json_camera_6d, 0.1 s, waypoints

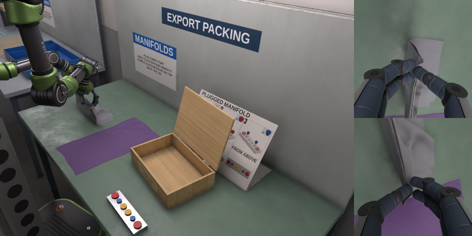R -456 -79 1489, 15 65 74, 83 -49 27, 0, tips 0 -10 145, 12 5 147, -12 6 147. L -601 -168 1627, 7 80 59, 77 -42 48, 0, tips 0 9 144, 12 -5 146, -12 -4 146. Base. Camera 871, 1 -84 -54
{"right": {"position": [-0.456, -0.079, 1.489], "rotation": [-0.542, -0.574, 0.614, 0.828, -0.492, 0.270], "gripper": 0.000, "thumb": [0.000, -0.010, 0.145], "index": [0.012, 0.005, 0.147], "middle": [-0.012, 0.006, 0.147]}, "left": {"position": [-0.601, -0.168, 1.627], "rotation": [-0.629, -0.426, 0.650, 0.774, -0.418, 0.476], "gripper": 0.000, "thumb": [0.000, 0.009, 0.144], "index": [0.012, -0.005, 0.146], "middle": [-0.012, -0.004, 0.146]}, "base": [0.000, 0.000, 0.000]}

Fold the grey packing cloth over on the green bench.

{"right": {"position": [-0.486, -0.029, 1.486], "rotation": [-0.547, -0.557, 0.625, 0.827, -0.472, 0.305], "gripper": 0.000, "thumb": [0.000, 0.013, 0.132], "index": [0.012, -0.014, 0.137], "middle": [-0.012, -0.013, 0.137]}, "left": {"position": [-0.631, -0.118, 1.623], "rotation": [-0.640, -0.420, 0.643, 0.765, -0.421, 0.487], "gripper": 0.000, "thumb": [0.000, -0.013, 0.132], "index": [0.012, 0.012, 0.137], "middle": [-0.012, 0.014, 0.137]}, "base": [0.000, 0.000, 0.000]}
